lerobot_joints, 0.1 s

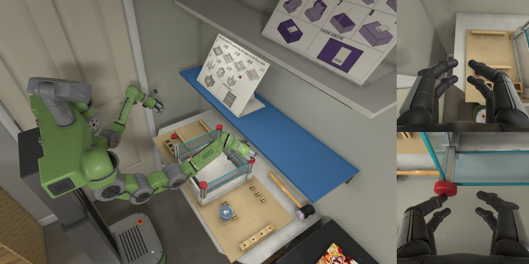R joints 0 36 31 45 22 -82 -67, 815 -202 212, 69 -3 -73, 0 100 -3, 54, tips 16 -36 146, 18 34 147, -18 34 147, -18 -34 146. L joints 34 -24 84 67 57 -111 100, 539 402 230, 64 0 -76, 1 -100 1, 18, tips 18 17 147, 18 -17 147, -18 -17 146, -18 17 146. Torso joints 692. Base. Camera 117 -812 1240, 36 61 -70, 86 -51 0
{"right_j1.pos": 0.0, "right_j2.pos": 36.5, "right_j3.pos": 31.1, "right_j4.pos": 44.6, "right_j5.pos": 21.8, "right_j6.pos": -81.6, "right_j7.pos": -67.3, "right_grip.pos": 43, "right_thumb_x.pos": 15.6, "right_thumb_y.pos": -36.0, "right_thumb_z.pos": 145.8, "right_index_x.pos": 18.4, "right_index_y.pos": 34.0, "right_index_z.pos": 146.7, "right_middle_x.pos": -18.4, "right_middle_y.pos": 33.6, "right_middle_z.pos": 146.7, "right_ring_x.pos": -18.4, "right_ring_y.pos": -33.6, "right_ring_z.pos": 146.5, "left_j1.pos": 34.0, "left_j2.pos": -24.1, "left_j3.pos": 83.5, "left_j4.pos": 66.8, "left_j5.pos": 57.2, "left_j6.pos": -111.3, "left_j7.pos": 99.9, "left_grip.pos": 14, "left_thumb_x.pos": 18.1, "left_thumb_y.pos": 17.1, "left_thumb_z.pos": 146.5, "left_index_x.pos": 18.4, "left_index_y.pos": -17.0, "left_index_z.pos": 146.9, "left_middle_x.pos": -18.4, "left_middle_y.pos": -17.1, "left_middle_z.pos": 146.1, "left_ring_x.pos": -18.4, "left_ring_y.pos": 16.9, "left_ring_z.pos": 146.3, "t1.pos": 691.8, "forward.pos": 0.0, "left.pos": 0.0, "turn_left.pos": 0.0}

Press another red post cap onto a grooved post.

{"right_j1.pos": 0.5, "right_j2.pos": 37.2, "right_j3.pos": 29.7, "right_j4.pos": 43.1, "right_j5.pos": 23.5, "right_j6.pos": -80.6, "right_j7.pos": -67.7, "right_grip.pos": 31, "right_thumb_x.pos": 19.0, "right_thumb_y.pos": -31.1, "right_thumb_z.pos": 146.5, "right_index_x.pos": 18.4, "right_index_y.pos": 34.4, "right_index_z.pos": 146.4, "right_middle_x.pos": -18.4, "right_middle_y.pos": 33.8, "right_middle_z.pos": 146.6, "right_ring_x.pos": -18.4, "right_ring_y.pos": -33.5, "right_ring_z.pos": 146.5, "left_j1.pos": 33.4, "left_j2.pos": -23.5, "left_j3.pos": 83.1, "left_j4.pos": 66.7, "left_j5.pos": 56.8, "left_j6.pos": -111.6, "left_j7.pos": 98.5, "left_grip.pos": 20, "left_thumb_x.pos": 18.1, "left_thumb_y.pos": 23.1, "left_thumb_z.pos": 146.5, "left_index_x.pos": 18.4, "left_index_y.pos": -23.0, "left_index_z.pos": 145.9, "left_middle_x.pos": -18.4, "left_middle_y.pos": -23.1, "left_middle_z.pos": 146.1, "left_ring_x.pos": -18.4, "left_ring_y.pos": 22.9, "left_ring_z.pos": 146.3, "t1.pos": 690.7, "forward.pos": 0.0, "left.pos": 0.0, "turn_left.pos": 0.0}
